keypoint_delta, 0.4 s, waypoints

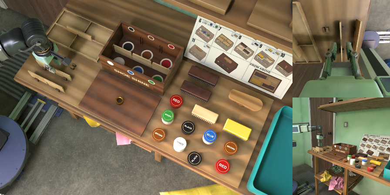R -375 1134 568, 0 100 0, -46 0 -89, 26. Base. Camera 1236, -2 93 36, 100 2 0

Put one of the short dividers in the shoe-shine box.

R499549501500500500500500500
